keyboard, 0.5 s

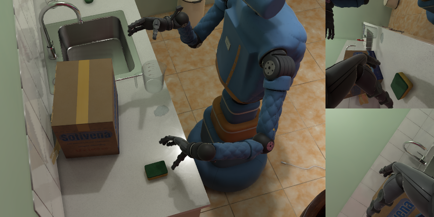R -90 1183 1204, -42 -12 -90, -90 -4 43, 96, tips 17 -13 122, 29 106 124, 6 107 125, -18 107 121. L 30 1482 764, -65 74 -18, 24 -3 -97, 96, tips 17 13 122, 29 -106 123, 6 -107 125, -18 -107 121. Camera 1601, 0 83 56, 100 0 0

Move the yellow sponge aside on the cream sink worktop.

L> a1 f17 s3 i6 q3
